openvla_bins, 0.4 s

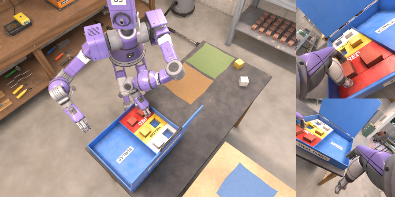R -376 133 1281, 5 55 83, 67 60 -44, 96, tips 15 -12 123, 21 106 124, 4 106 125, -13 107 122. L -37 87 1448, 5 55 83, -73 -55 41, 64, tips 15 -7 125, 24 -86 126, 6 -86 125, -10 -40 63. Base. Camera 1300, -6 -55 -83

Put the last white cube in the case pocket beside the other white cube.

128 128 128 128 128 128 255 128 128 128 128 128 128 128 128 128 128 128 128 128 127 127 128 128 128 172 128 128 128 128 128 128 128 128 128 128 128 129 128 128 128
